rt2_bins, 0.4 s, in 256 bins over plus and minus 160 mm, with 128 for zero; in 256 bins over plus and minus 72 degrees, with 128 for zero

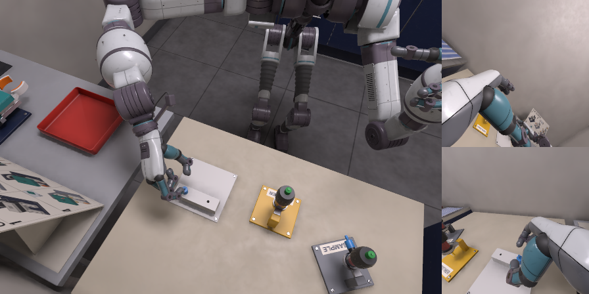R 818 -355 79, 10 63 -77, 99 -13 2, 20, tips 24 30 133, 25 87 135, 9 54 93. L 629 113 362, 8 -100 -5, -99 -8 -6, 119, tips 21 13 152, 30 -130 154, 6 -130 154. Camera 1098 -239 744, -52 -5 -85, -12 99 2

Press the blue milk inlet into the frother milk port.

0 133 128 113 128 128 128 224 128 131 128 129 124 128 128 128 128 128 128 128 128 128 128 0 128 128 128 128 128 128 128 128 128
